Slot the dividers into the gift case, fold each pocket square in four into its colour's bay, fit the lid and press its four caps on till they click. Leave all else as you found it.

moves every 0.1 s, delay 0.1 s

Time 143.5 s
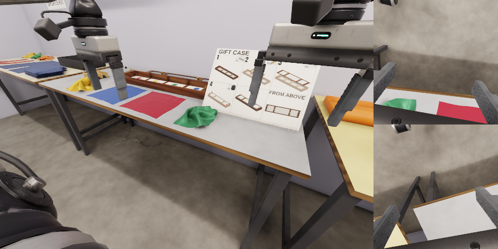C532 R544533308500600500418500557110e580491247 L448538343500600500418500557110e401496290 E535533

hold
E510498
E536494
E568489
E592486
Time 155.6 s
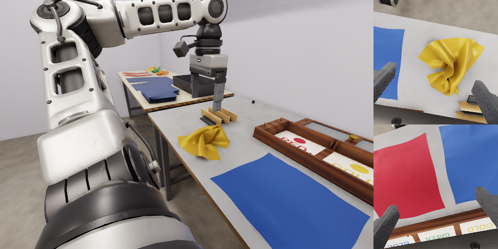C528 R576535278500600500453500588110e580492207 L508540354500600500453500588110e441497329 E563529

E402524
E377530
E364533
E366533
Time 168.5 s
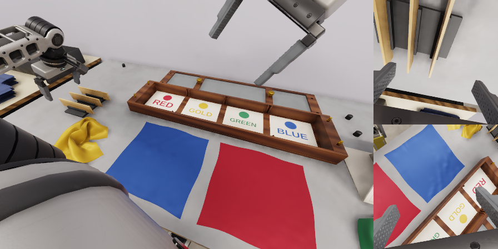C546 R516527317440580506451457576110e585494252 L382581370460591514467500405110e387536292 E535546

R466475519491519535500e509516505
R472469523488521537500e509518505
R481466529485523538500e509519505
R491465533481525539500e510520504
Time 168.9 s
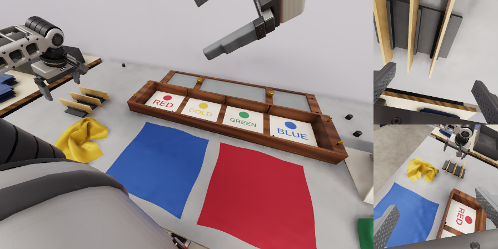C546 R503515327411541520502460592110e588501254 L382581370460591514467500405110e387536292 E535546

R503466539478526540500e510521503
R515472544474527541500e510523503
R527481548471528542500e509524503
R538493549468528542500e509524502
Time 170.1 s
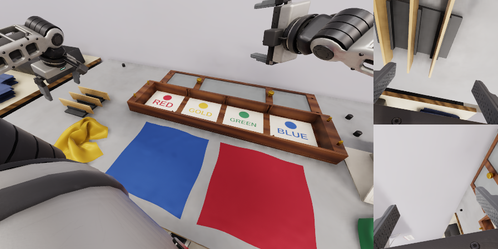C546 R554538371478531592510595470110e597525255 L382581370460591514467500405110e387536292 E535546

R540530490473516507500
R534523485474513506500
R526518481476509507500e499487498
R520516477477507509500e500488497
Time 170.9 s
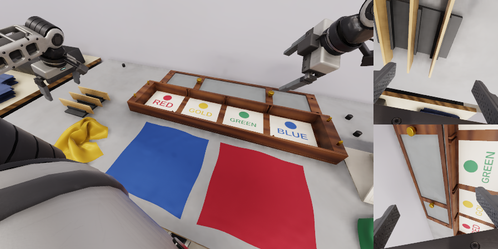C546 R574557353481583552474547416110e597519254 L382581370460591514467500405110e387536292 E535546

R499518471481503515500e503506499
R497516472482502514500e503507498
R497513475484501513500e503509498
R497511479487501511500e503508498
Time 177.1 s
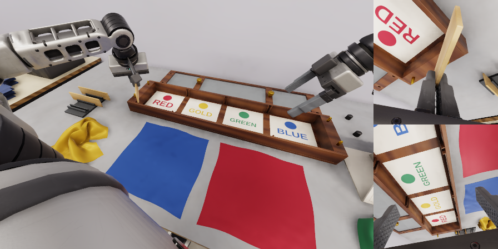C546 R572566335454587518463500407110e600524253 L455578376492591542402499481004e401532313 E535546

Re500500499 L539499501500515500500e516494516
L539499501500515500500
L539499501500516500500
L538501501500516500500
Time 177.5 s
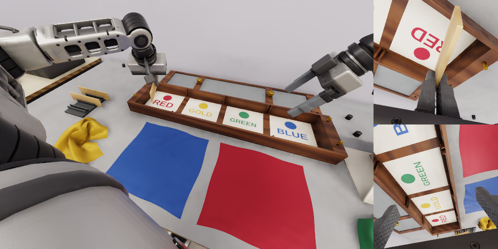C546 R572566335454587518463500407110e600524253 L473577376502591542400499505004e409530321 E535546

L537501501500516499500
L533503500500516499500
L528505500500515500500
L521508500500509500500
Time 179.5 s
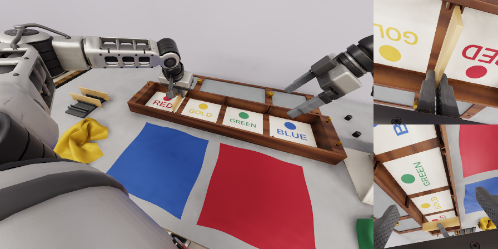C546 R572567335454587518463500407110e600524253 L494592377515591540406500534004e420533329 E535546

hold
hold
L499505500
L499509500
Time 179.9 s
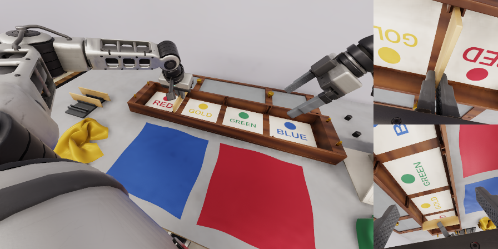C546 R572567335454587518463500407110e600524253 L494593377515591540406500534004e420533329 E535546

L499511500
L499511501
L499511501
L499510500
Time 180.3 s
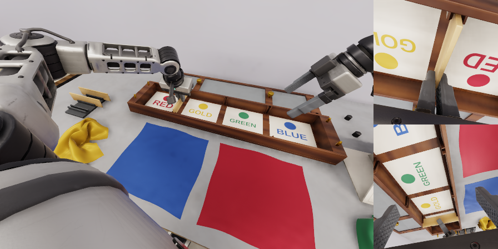C546 R572567335454587518463500407110e600524253 L494598378515591539406500534004e421534329 E535546

L499508500
L499506501
L499504501
L499504500
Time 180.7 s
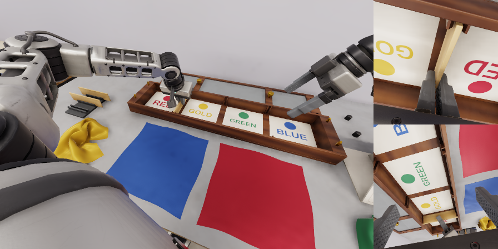C546 R572567335454587518463500407110e600524253 L494601377514591540406500534004e421535329 E535546

hold
hold
L499502500499500500524
L499501500
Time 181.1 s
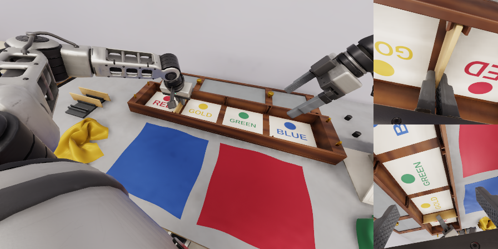C546 R572567335454587518463500407110e600524253 L494601378514591540406500534008e421535329 E535546

L500499500500500500500
hold
hold
hold
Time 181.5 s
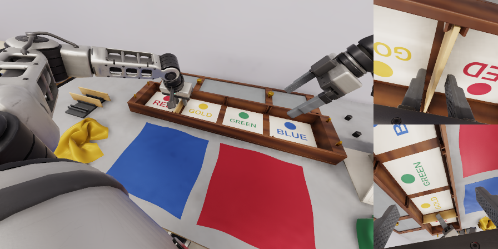C546 R572567335454587518463500407110e600524253 L494601377514591540406500534028e421535329 E535546

L501488500
L501477501
L499474501
L498476500
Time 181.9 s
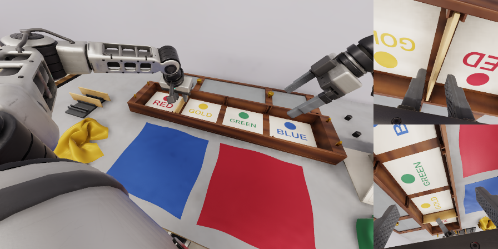C546 R572567335454587518463500407110e600524253 L494594378514591540406500534028e420533328 E535546

L494479500
L489482501500499500500
L481486502500493500500
L474490503500486500500
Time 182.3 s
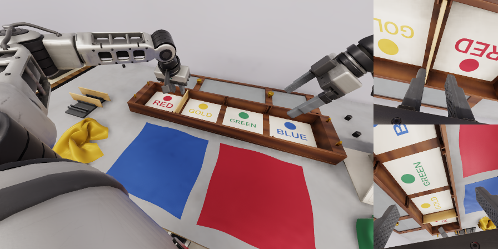C546 R572567335454587518463500407110e600524253 L489585378513591540404500529028e416532326 E535546

L467494503500483500500
L463497503500483500500
L460499503500483500500
L459499503500483501500
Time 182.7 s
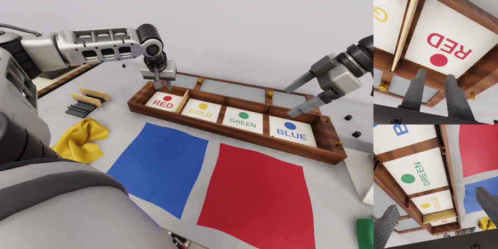C546 R572567335454587518463500407110e600524253 L473584379502591542400500504028e409532321 E535546

L459499503500483501500
L459500503500483500500
L459500503500483500500
L458499503500482500500
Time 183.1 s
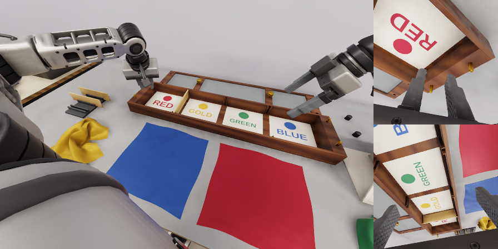C546 R572567335454587518463500407110e600524253 L455583380491591541402500478028e402532315 E535546

L459499503500482500500
L459499502500483501500
L459499502500483501500
L459499502500483500500e491504489
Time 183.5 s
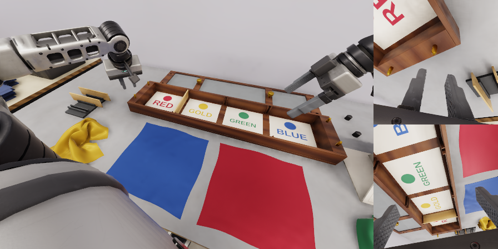C546 R572567335454587518463500407110e600524253 L436583381480591537412500453028e397532309 E535546

L459499502500483500500e492504490
L460499502500483500500e494502491
L460499502500483500500e495501493
L459499502500483500500e496501494
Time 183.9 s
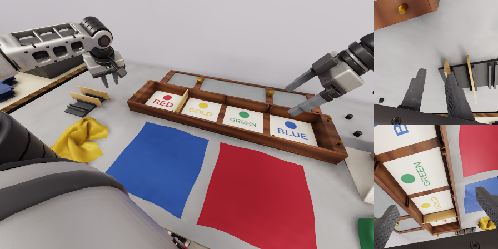C546 R572566335454587518463500407110e600524253 L418581382471591531427500431028e394532305 E535546

L460499502500484501500e497501495
L460499501500483501500e498501496
L461500501500483500500e499500498
L463501501500483500500e500500500
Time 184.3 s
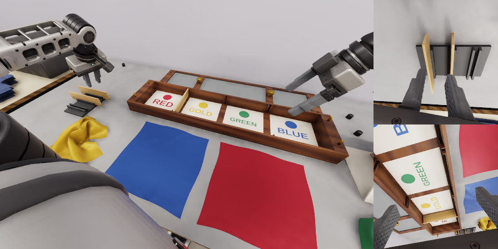C546 R572565335454587518463500407110e599524253 L401581383464591522447500415028e393532304 E535546

L467504501500483501500
L472507501500485501500
L479511500501491500500
L485515500501497500500
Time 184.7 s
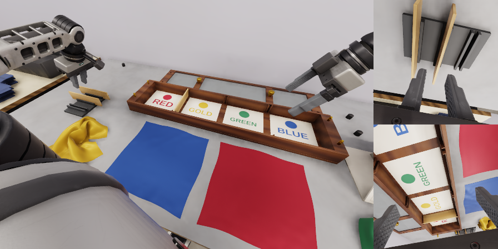C546 R572565335454587518463500407110e599524253 L388584383460591514466500406028e394532305 E535546

L491518501
L496521501
L499524500
L500523500500500500500
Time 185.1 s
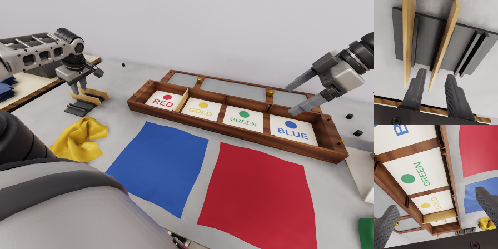C546 R572565335454587518463500407110e599524253 L385593383460591514467500406028e394533305 E535546

L500518500
L500513500
L500506500
L500502500
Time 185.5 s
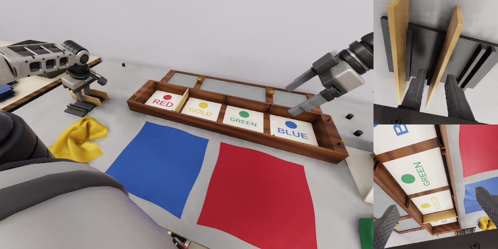C546 R572565335454587518463500407110e599524253 L385599383460591514467500406028e395533306 E535546

hold
hold
L500500500500500500472
L501501499
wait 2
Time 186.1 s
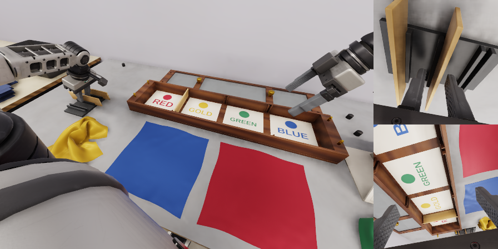C546 R572565335454587518463500407110e599524253 L386599383460591514467500406028e395533306 E535546

hold
hold
hold
hold
L499493501
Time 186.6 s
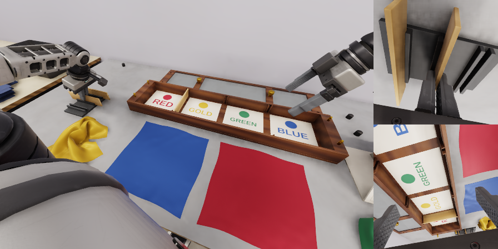C546 R572565335454587518463500407110e599524253 L386599383460591514467500406004e395533306 E535546

L499486501
L500483500
L501481500
L502476500
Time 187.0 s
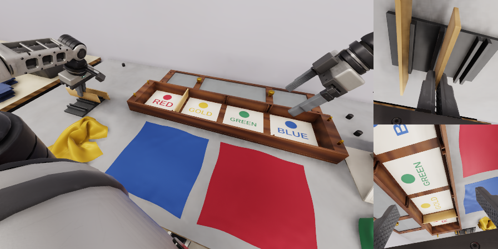C546 R572565335454587518463500407110e599524253 L386592383460591514467500406004e394533305 E535546

L503472499
L508473499
L513476498499501500500
L522482497499506500500
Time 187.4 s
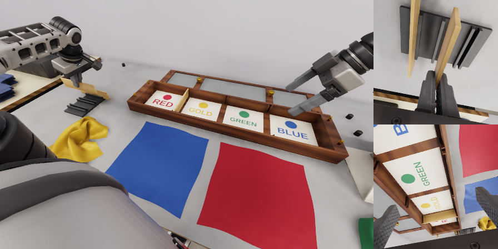C546 R572565335454587518463500407110e599524253 L389580382460591514466500406004e394532304 E535546

L531488497500511500500
L538493496500514500500
L543497495500515500500
L546499494500515500500
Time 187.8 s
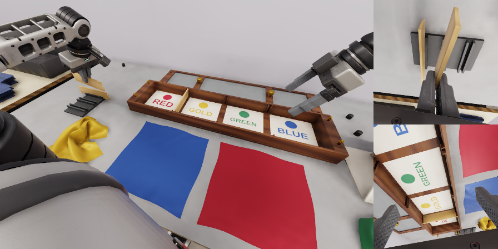C546 R572565335454587518463500407110e599524253 L405577381463590522448500415004e393532304 E535546

L547500494499514500500
L548500494499514499500
L548500494500515499500
L547500494500515500500
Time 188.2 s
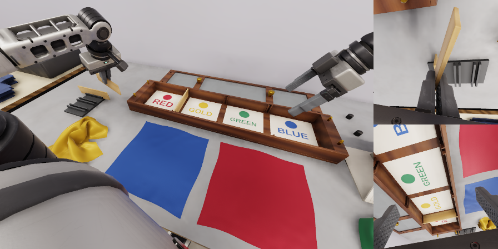C546 R572565335454587518463500407110e599524253 L426576378470591529430500428004e396532307 E535546

L548500494500514500500
L548500494500514500500
L548500494500515500500
L548500494499515499500
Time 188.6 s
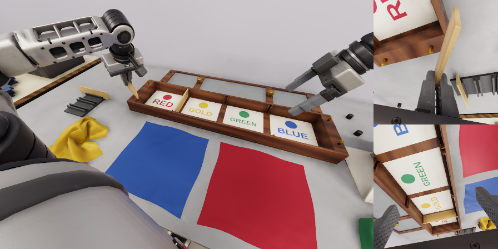C546 R572565335454587518463500407110e599524253 L447576375476590536416499446004e402533314 E535546

Re500501500 L548500494499514499500e519497518
L548500494500514500500
L549500493500515500500
L548501493500515500500
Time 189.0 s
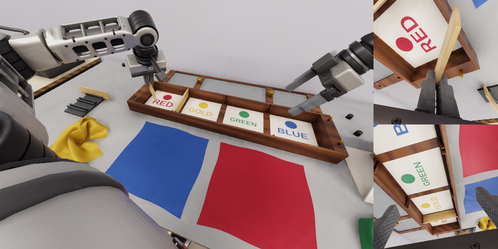C546 R572566335454587518463500407110e599524253 L469577373485591539406499465004e411532323 E535546

L548500493500515499500
L549499493500515499500
Re500500500 L549500493500514500500e530497516
L548500493500514500500
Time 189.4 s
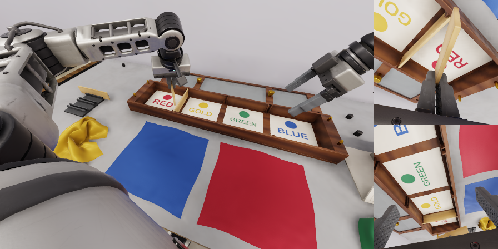C546 R572566335454587518463500407110e600524253 L491577370494591542401499487004e424532330 E535546

L548499493500515499500
L548500493500515499500
L548500493500514500500
L547500492500514500500
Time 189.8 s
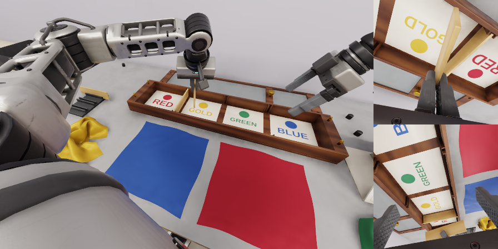C546 R572565335454587518463500407110e600524253 L512577367504591542400500509004e438532335 E535546

Re500500500 L545501492500515500500e531498505
L540503494500515499500e527499504
L535504495500514499500e522502503
L525508496500508500500e518503502
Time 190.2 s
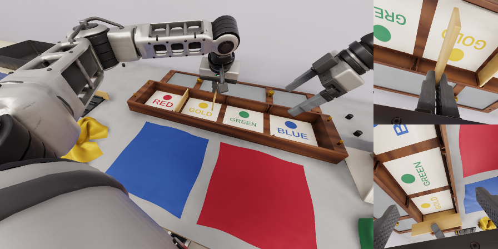C546 R572566335454587518463500407110e600524253 L530578364513591539405500531004e451532337 E535546

L517511497500503500500e514503501
L510513498
L505514499
L501516500
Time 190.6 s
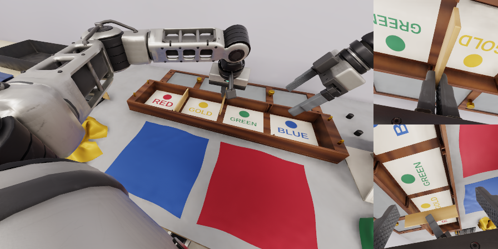C546 R572565335454587518463500407110e599524253 L535583363514591539406500534004e455534338 E535546

L500516500
L499510500
hold
L500500500
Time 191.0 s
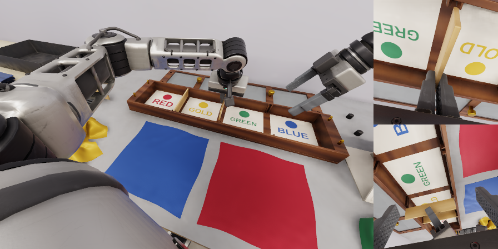C546 R572565335454587518463500407110e599524253 L535587363514591539406500534004e455536337 E535546

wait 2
L500501499501500500500
L501502499
L501504499
L500506500
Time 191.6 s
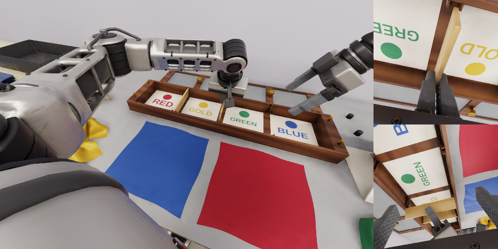C546 R572565335454587518463500407110e599524253 L535588363514591540406500534004e456536337 E535546

L500507500
L500508500500500500500
L500507500
hold
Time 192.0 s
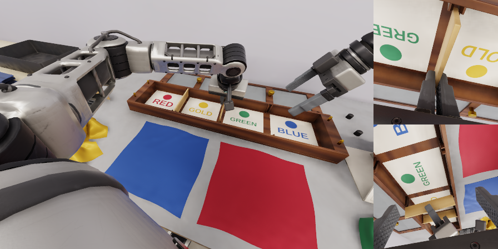C546 R572565335454587518463500407110e600524253 L536590363515590541406500533004e455537338 E535546

hold
L499501500497500501500
L499500499496500501500
L500499499496500501500
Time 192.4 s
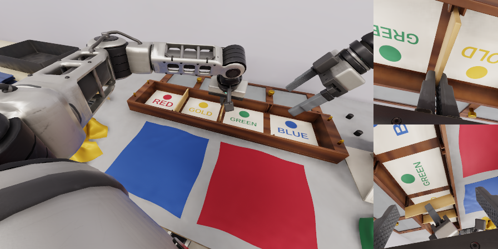C546 R572565335454587518463500407110e599524253 L535590363514591540406500533004e455537337 E535546

L500498498496500502500
L500497498
L500497498497501501500
L499497499
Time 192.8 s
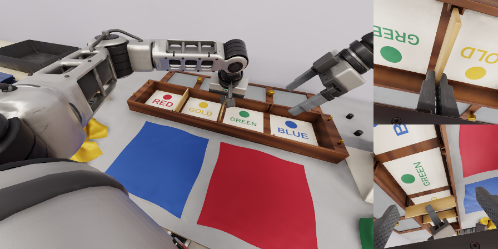C546 R572565335454587518463500407110e599524253 L535589362513593536406500533004e456537337 E535546

hold
hold
hold
L501500501500499501500
L501501501
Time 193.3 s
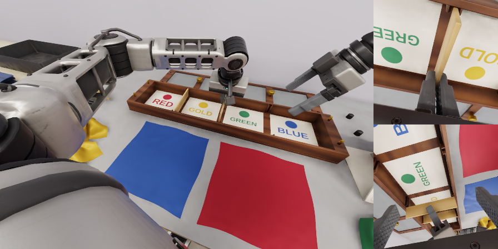C546 R572565335454587518463500407110e599524253 L535588362512593534406500534004e457536337 E535546

L500502500
L499504500
L500505500
L500504500
